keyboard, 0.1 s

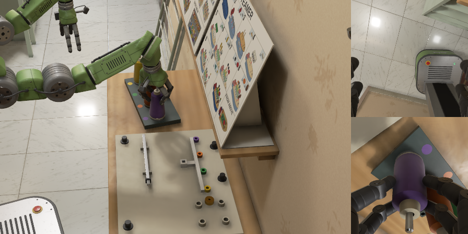R -52 1033 1449, 10 97 23, -92 0 39, 33, tips 19 -25 146, 18 25 146, -18 23 146, -18 -22 145. L -423 1017 1823, 0 100 0, 38 0 -92, 126, tips 18 74 147, 18 -74 147, -18 -74 147, -18 74 147. Base. Camera 1144, 1 61 79, 100 -1 0

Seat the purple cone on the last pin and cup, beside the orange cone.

R> z17 thumb 0 -6 0 index 0 6 0 middle 0 8 0 ring 0 -7 0
